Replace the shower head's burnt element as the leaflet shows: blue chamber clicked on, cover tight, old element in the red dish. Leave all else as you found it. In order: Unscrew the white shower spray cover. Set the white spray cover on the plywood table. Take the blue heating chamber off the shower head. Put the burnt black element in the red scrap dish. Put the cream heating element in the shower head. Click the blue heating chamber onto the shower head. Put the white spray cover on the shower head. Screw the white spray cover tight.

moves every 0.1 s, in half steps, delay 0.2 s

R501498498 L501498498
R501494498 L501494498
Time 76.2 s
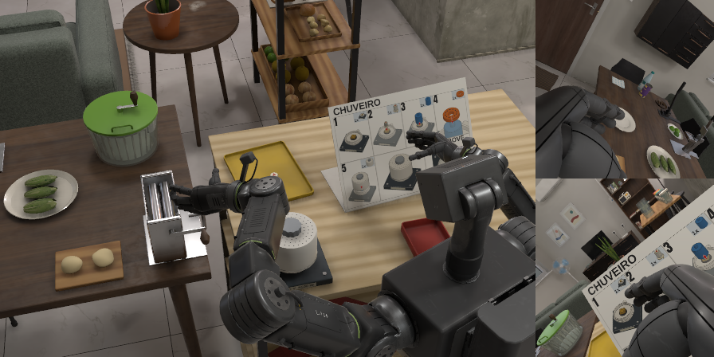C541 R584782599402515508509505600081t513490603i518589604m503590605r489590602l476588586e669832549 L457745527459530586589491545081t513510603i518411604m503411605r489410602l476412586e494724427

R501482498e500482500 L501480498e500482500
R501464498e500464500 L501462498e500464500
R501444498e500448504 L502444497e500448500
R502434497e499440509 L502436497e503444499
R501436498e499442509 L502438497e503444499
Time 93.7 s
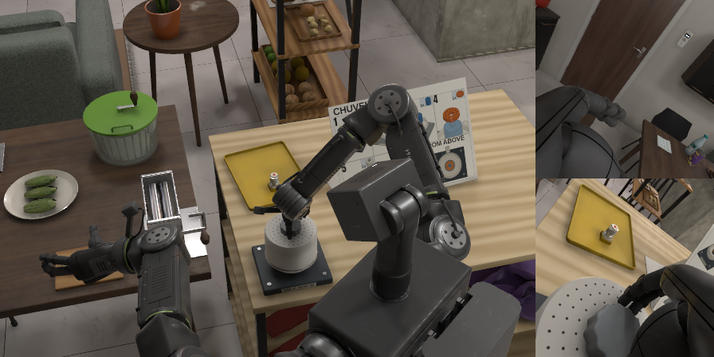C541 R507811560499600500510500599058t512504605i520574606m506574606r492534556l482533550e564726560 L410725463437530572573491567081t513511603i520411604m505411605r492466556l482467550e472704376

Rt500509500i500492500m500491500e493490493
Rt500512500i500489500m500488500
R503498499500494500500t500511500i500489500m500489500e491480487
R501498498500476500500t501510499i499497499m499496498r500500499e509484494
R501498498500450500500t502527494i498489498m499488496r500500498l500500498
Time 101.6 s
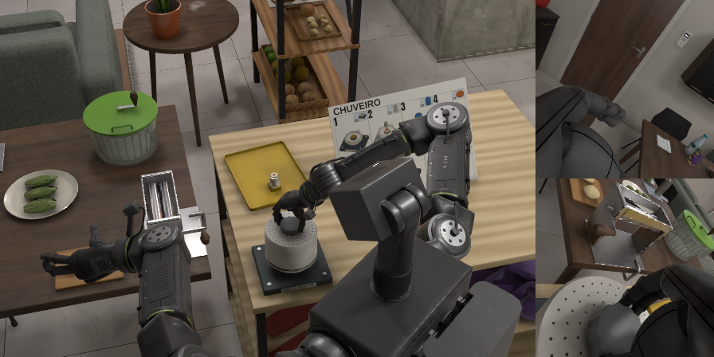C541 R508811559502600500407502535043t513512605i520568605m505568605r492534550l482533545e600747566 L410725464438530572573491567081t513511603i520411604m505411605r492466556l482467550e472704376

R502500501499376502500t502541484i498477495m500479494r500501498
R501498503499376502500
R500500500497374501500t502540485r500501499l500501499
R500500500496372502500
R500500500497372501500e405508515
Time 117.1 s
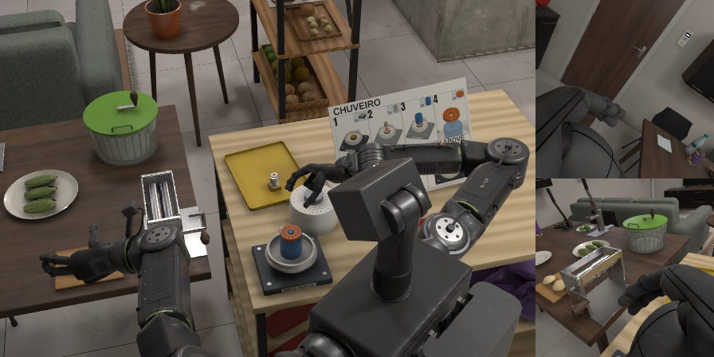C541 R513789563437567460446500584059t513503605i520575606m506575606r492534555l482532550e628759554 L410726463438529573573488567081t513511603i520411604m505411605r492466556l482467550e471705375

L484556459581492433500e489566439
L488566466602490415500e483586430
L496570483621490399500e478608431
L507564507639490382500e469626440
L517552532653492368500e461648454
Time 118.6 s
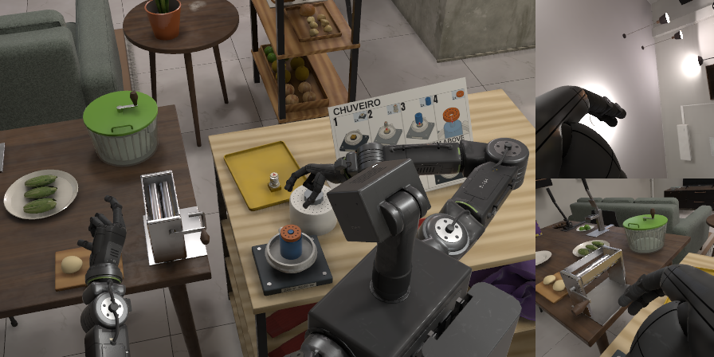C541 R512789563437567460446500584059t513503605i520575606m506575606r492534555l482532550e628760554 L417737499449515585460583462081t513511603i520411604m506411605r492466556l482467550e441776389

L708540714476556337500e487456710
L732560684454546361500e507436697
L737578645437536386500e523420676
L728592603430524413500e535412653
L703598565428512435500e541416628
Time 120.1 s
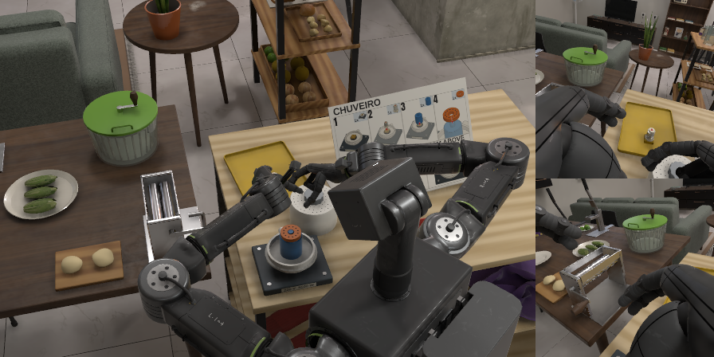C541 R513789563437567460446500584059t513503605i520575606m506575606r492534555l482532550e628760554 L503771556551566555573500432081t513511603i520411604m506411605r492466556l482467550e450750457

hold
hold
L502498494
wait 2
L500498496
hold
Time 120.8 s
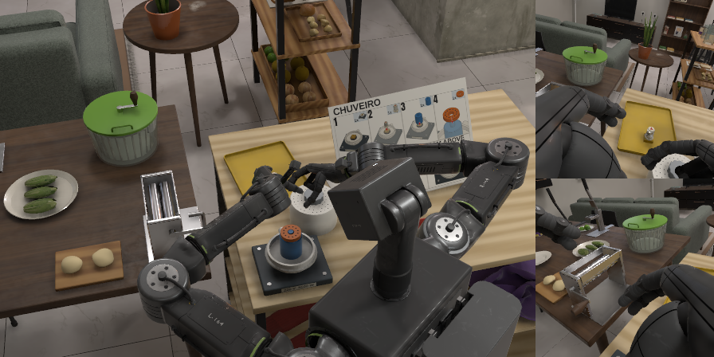C541 R513789563437567460446500584059t513503605i520575606m506575606r492534555l482532550e628760553 L503771555552566555573500432081t513511603i520411604m506411605r492466556l482467550e450750457

hold
L500502496t500496501i500506501m500504500
L500514496t500495501m500505500
L499554497t500496501m500505500
L499596497t500495501i500502500m500501500e498558503
L499626497t500488502i500505501m500504501r500500498l500500499e498580499
L500638496t500497500i500501500m500501500r500500499l500500501e503586499
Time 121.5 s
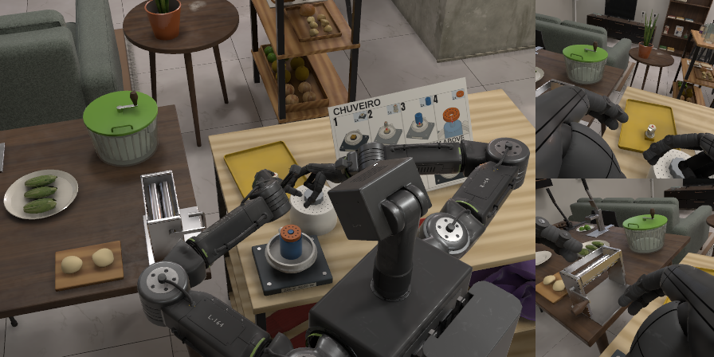C541 R513789563437567460446500584059t513503605i520575606m506575606r492534555l482532550e628760553 L503778555552566555573500432076t513505605i520417605m505416605r492466556l482467550e449755457

L500640496t500502499i500499500m500501500l500500501e507592497
L502638497502500501500r500500501l500500501e513590499
L508622503
L512604508
L517584514
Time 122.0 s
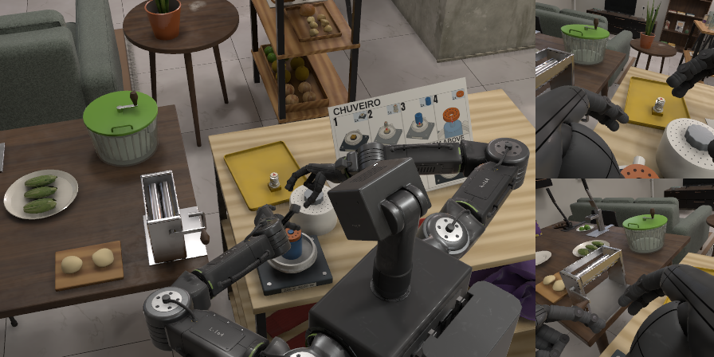C541 R513789563437567460446500584059t513503605i520575606m506575606r492534555l482532550e628760553 L503807556552566555573500431074t513504604i520418605m505417605r492467555l482467550e451773457

L516568515
L516550512e525530516
L511534509
L507518504
hold
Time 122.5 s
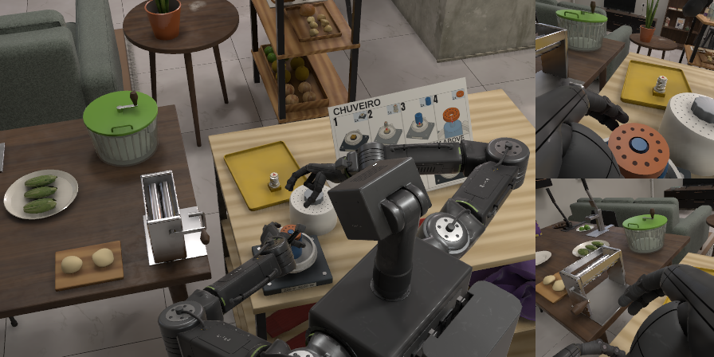C541 R513789563437567460446500584059t513503605i520575606m506575606r492534555l482532550e628759553 L507822559551566555573500431074t513504604i520418605m505417605r492466556l482467550e456783459

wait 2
Rt500502500i500498500m500497500 L500498496t500496500i500502500m500502500
Rt500504500i500496500m500495500 L500500496500498500500t500490500i500508500m500508500
Ri500496500 Lt500487500i500511500m500512500
Rt500504500i500496500m500495500 Lt500487500i500511500m500512500
Rt500504500i500496500 L501498498500498500500t500489500i500511500m500512500
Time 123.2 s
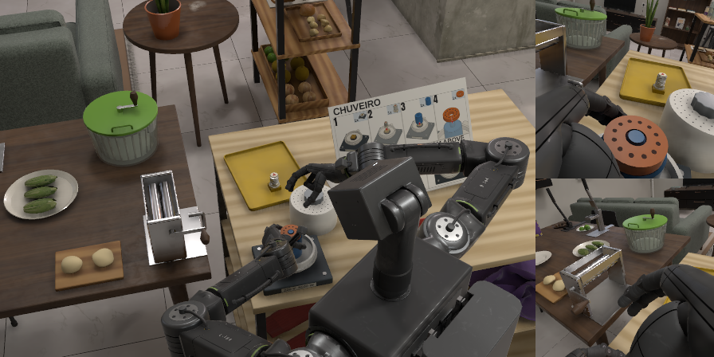C541 R513789563437567460446500584054t513506605i520573605m506572606r492534555l482532550e628759554 L507823559551566555573500432063t513498604i520423606m505422605r492466556l482467550e457784459

Rt499500500i500500499m500499499 Li500502500m500502499l500500499
Rt500509499i500495499m500495498r500500499 L501494498t502474496i499510499m500510498r500500498l500500498
Rt500501500i500499500m500499500r500500501 L502488497t504458488i498517498m499517495l501500498
Rt500507499i500496500m500496499r500499500 L499478497500502500500t505455485i498521497m499521494r500500497l501500498
Rt500498500i500501500m500502500r500500501 L499464497t506455484i499523496m499523494l501499498
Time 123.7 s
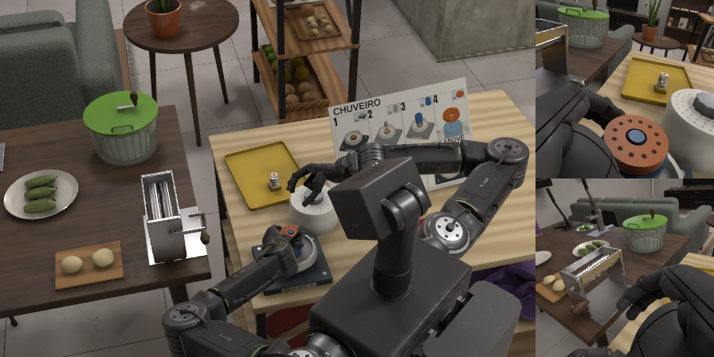C541 R513789563437567460446500584042t513512604i520567605m506566605r492534555l482532550e628759553 L507823559551566556574500433050t512492604i520429606m505428605r492466555l482467549e457784459

Ri500501500m500502500 L498444496i499524495m500524493r500500498
L498426496t504456483r500500498l500500498e485450505
L497412493500502500500r500500498l500500498e484438506
R501502498 L490410486t503457484i498522496m500522494r500500498e477438495
R499524497 L468432461500504500500t503458486i498521497r500500498l500500498e462450466
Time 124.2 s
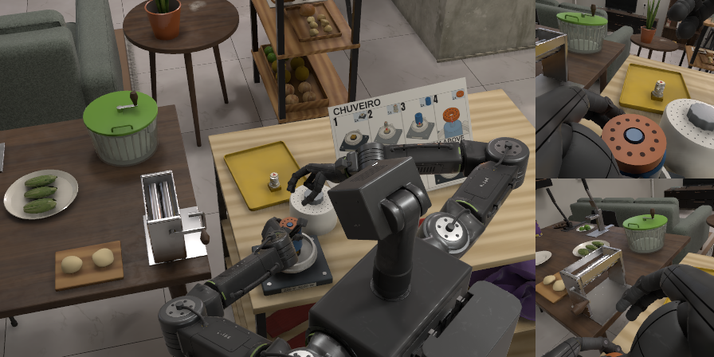C541 R513789563437567460446500584044t513511604i520568605m506568605r492534556l482532550e628759553 L507813559551566555573500432049t513491605i520429605m505429605r492467551l482467546e454776460

R499552497 L445458434500508500500t503461487i498520497m500520495r500500498e446466432
R498590496501498498500 L424482411500510500500t503462488i498519497m500519495r500499498l500499498e437480402
R498616496 L416494401500510500500t502464490i498518498m500518496e437484386
R494622494 L413500399500510500500t502465490i498517498e444480379
R491614487 L414502400500510500500m499517496r499499499l500499499e454478376
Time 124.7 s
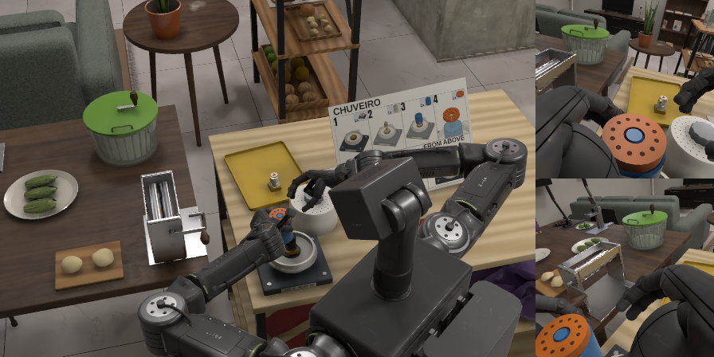C541 R512799563437567460446500584044t513511604i520568605m506568605r492534556l482532550e626760555 L497802548553566553571500429049t513491605i520429605m506429605r492466548l482466544e444769446

R485594483 L414502400500512500500t502466491e463474372
R481574481 L416502401500512500500t502465490i499518498m500518496e472466373
R480552483 L428502416t503462488i499520497m500520495r500499499
R485534486 L447502435500506500500
R491518492 L470500462t503461488r500499500
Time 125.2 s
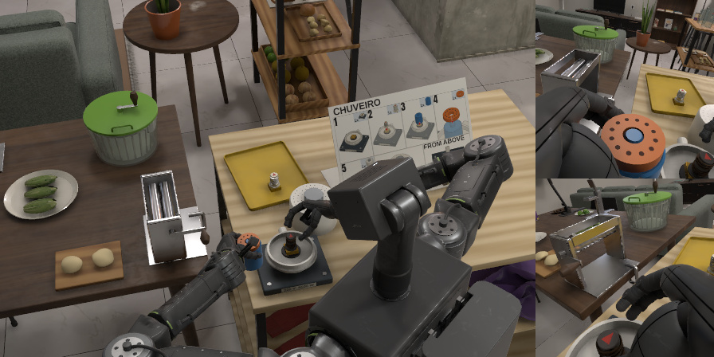C541 R509821561438567459446500584044t513511604i520568605m506568605r492534556l482532550e618762560 L480802528557566549565501424049t513491604i520429605m505429605r491465547l482465543e436764420

R496508495500500500500 L486500481
L495500492498502499500
hold
R501498498
hold
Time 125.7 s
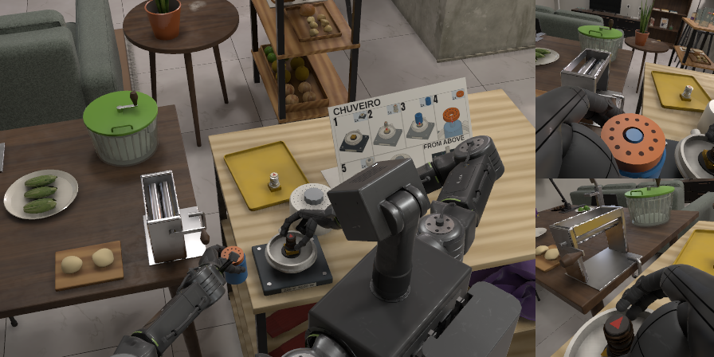C541 R508824560438567459446500584044t513511604i520568605m506568605r492534556l482532550e615764561 L474803522558566548564500423049t513491604i520429605m505429605r491464547l482465542e435762414

hold
hold
Re501506498
Re503516495
Re507522493
Re510524492
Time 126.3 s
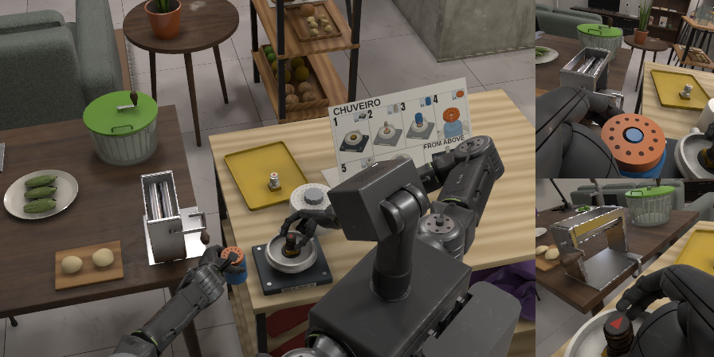C541 R508824560438567459445500584044t513511604i520568605m506568605r492534556l482532550e616764561 L474803522558566548563500423049t513491604i520429605m505429605r491464547l482465542e435761414

Re510522492
Re507522493
Re508526491
Re508526491
Re511526490
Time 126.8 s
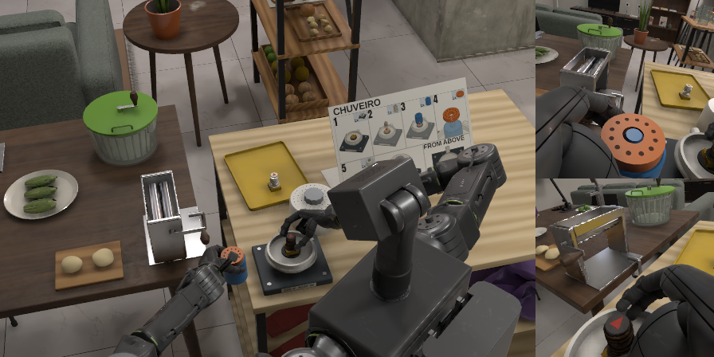C541 R508824560438567459445500584044t513511604i520568605m506568605r492534556l482532550e618769559 L474803522558566548563500423049t513491604i520429605m505429605r491464547l482465542e435761414

Re509528489
Re509534487
Re508540484
Re509542482
Re510550478
